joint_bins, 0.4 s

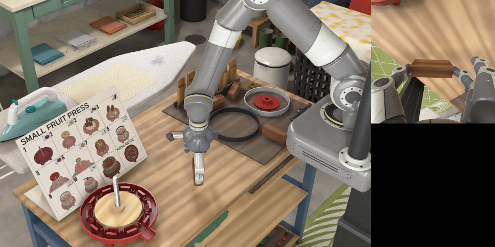R joints -30 41 5 122 -17 21 83, 422 249 106, 0 0 -100, 73 -69 0, 95, tips 0 -63 176, 30 98 175, 0 55 178, -30 95 176. Torso joints 931. Base. Camera -435 1197 1266, 55 -57 -61, -72 -69 0

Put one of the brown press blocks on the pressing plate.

85 142 117 76 145 172 187 133 128 128 128 128 127 128 128 128 128 128 128 128 128 128 128 128
